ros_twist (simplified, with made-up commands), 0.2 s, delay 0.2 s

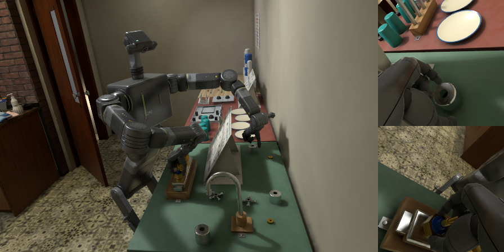R 272 -118 107, 0 0 -100, -95 -30 0, 19, tips 14 21 124, 16 66 125, 6 44 71, -10 40 62, -21 39 56. L 441 384 64, 9 17 -98, 88 -47 0, 40, tips 15 -9 124, 15 -85 125, 6 -44 74, -10 -40 66, -21 -39 60. Base. Camera 978 -911 747, -57 74 -36, 81 57 -11

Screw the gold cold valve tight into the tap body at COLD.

right_twist: {linear: {x: 0.000, y: 0.004, z: 0.000}, angular: {x: 0.01, y: -0.01, z: -1.97}}
right_gripper: {position: 0.004}
right_thumb: {thumb_x: 0.000, thumb_y: 0.000, thumb_z: 0.000}
right_index: {index_x: 0.000, index_y: 0.000, index_z: 0.000}
right_middle: {middle_x: 0.000, middle_y: 0.001, middle_z: -0.006}
right_ring: {ring_x: 0.000, ring_y: 0.002, ring_z: -0.007}
right_little: {little_x: -0.002, little_y: 0.003, little_z: -0.005}
left_twist: {linear: {x: 0.000, y: 0.000, z: 0.000}, angular: {x: 0.00, y: 0.00, z: 0.00}}
left_gripper: {position: 0.040}
left_thumb: {thumb_x: 0.000, thumb_y: 0.000, thumb_z: 0.000}
left_index: {index_x: 0.000, index_y: 0.000, index_z: 0.000}
left_middle: {middle_x: 0.000, middle_y: 0.000, middle_z: 0.000}
left_ring: {ring_x: 0.000, ring_y: 0.000, ring_z: 0.000}
left_little: {little_x: 0.000, little_y: 0.000, little_z: 0.000}
cmd_vel: {linear: {x: 0.000, y: 0.000}, angular: {z: 0.00}}
